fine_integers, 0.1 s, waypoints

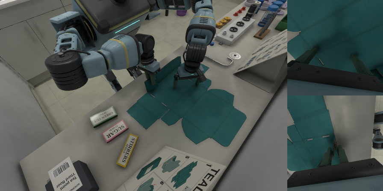R 441 -90 54, 21 0 -98, -98 1 -21, 21. L 571 42 15, 1 0 -100, -62 -79 0, 110. Base. Camera 773 -435 595, -45 38 -81, 70 71 -5
44139,-8996,5433,-21023,21154,-2335,2061,57125,4168,1473,29679,-10233,123,10972,0,0,0

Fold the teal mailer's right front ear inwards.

43976,-8292,5201,-20929,21091,-2330,1990,56948,4253,-322,29590,-10431,-6,11000,18,60,-3
